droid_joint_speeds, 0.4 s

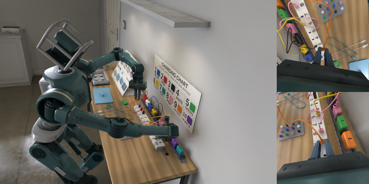R joints 80 10 -98 30 -42 81 -99, 584 -46 51, -24 65 -72, 94 35 0, 16. L joints 107 47 -99 109 -79 86 -43, 436 175 179, 4 -5 -100, -97 25 -5, 11. Torso joints 307. Base. Camera 440 -1056 910, 0 87 -49, 100 4 6

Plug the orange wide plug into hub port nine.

[-0.04, -0.05, 0.00, -0.10, 0.00, 0.02, -0.05, 1.00, 0.00, 0.00, 0.00, -0.01, 0.00, 0.00, 0.00, 1.00, 0.000, 0.000, 0.000, 0.000]
